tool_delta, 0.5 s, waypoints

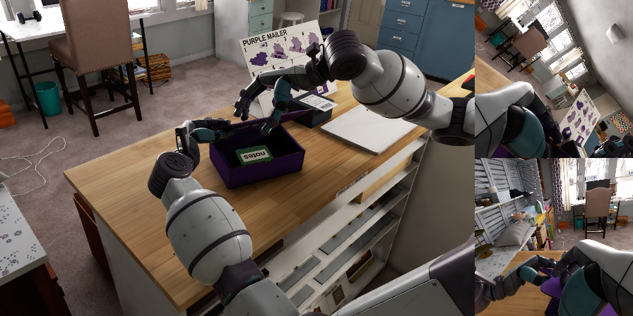R 40 431 792, -51 78 -36, -58 0 81, 78, tips 21 8 153, 30 108 154, 7 104 154. L -33 492 868, 82 5 57, 57 -9 -82, 2, tips 9 -42 152, 30 -54 149, 6 -74 157. Base. Camera 652, 0 57 82, 100 0 0

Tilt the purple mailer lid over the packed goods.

R483528412502500502499t500501500i500500500m496500501 L510502495501500502504t501502500i500496501m501498500 B500500500
